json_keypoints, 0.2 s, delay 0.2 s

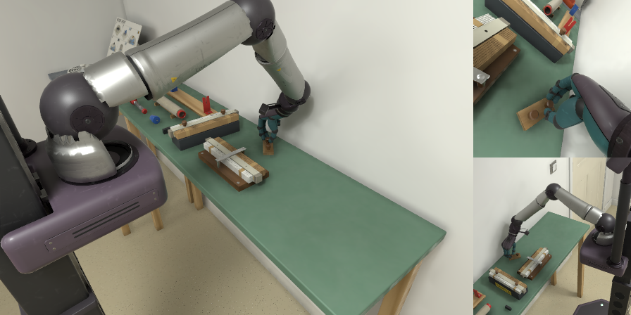R 639 152 32, 0 0 -100, 12 99 0, 17, tips 16 34 122, 23 66 125, 6 66 124, -10 40 65, -22 39 59. Base. Camera -29 -531 594, 50 66 -56, 77 -63 -5
{"arm": {"points": [638.6, 152.0, 152.4, 636.7, 134.0, 32.4, 641.0, 170.9, 32.5], "thumb": [15.8, 34.1, 122.4], "index": [23.2, 66.4, 125.0], "middle": [6.1, 66.1, 124.0], "ring": [-9.7, 40.3, 65.1], "little": [-21.6, 39.0, 58.8]}, "base": [0.0, 0.0, 0.000]}

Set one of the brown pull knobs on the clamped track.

{"arm": {"points": [638.3, 151.9, 150.5, 635.9, 128.2, 30.4, 641.5, 176.3, 30.6], "thumb": [14.8, 24.8, 124.6], "index": [24.1, 68.7, 125.6], "middle": [6.0, 68.3, 125.3], "ring": [-9.8, 40.6, 65.1], "little": [-21.6, 39.1, 59.4]}, "base": [0.0, 0.1, 0.000]}
